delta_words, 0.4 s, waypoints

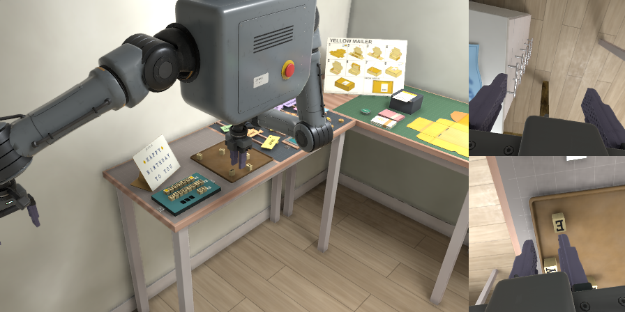R 15 914 1417, 0 100 0, -74 0 68, 29. L -586 792 895, 0 100 0, 71 0 71, 94. Base. Camera 977, 0 53 85, 100 0 0

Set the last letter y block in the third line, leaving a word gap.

R right 43 down 8 away 39 ccw 1 L right 0 B500500500
